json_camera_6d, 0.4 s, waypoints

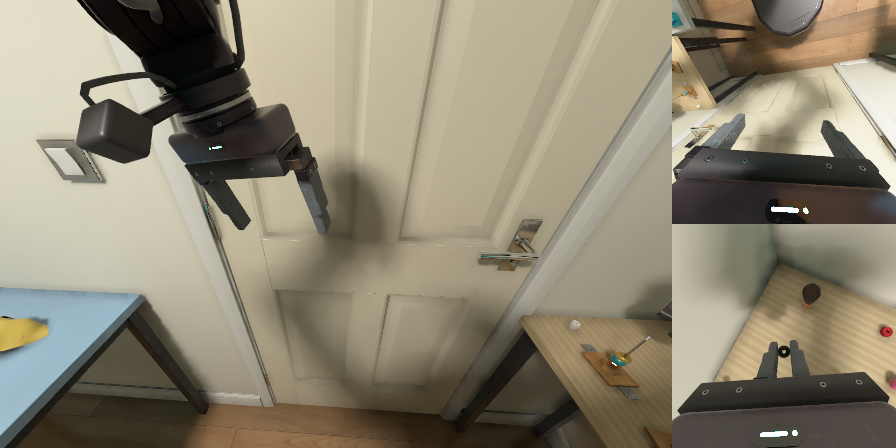R 743 242 475, 47 59 66, 46 48 -75, 16. L -72 -5 278, 24 73 65, -93 -3 37, 110. Base. Camera 550, 0 -85 -53
{"right": {"position": [0.743, 0.242, 0.475], "rotation": [0.754, -0.655, 0.042, 0.456, 0.478, -0.751], "gripper": 0.016}, "left": {"position": [-0.072, -0.005, 0.278], "rotation": [-0.283, 0.688, -0.669, -0.930, -0.025, 0.368], "gripper": 0.110}, "base": [0.000, 0.000, 0.000]}

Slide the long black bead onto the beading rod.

{"right": {"position": [0.615, 0.196, 0.422], "rotation": [0.818, -0.564, -0.110, 0.248, 0.518, -0.819], "gripper": 0.013}, "left": {"position": [-0.071, -0.005, 0.278], "rotation": [-0.283, 0.688, -0.668, -0.930, -0.025, 0.368], "gripper": 0.110}, "base": [0.000, 0.000, 0.000]}
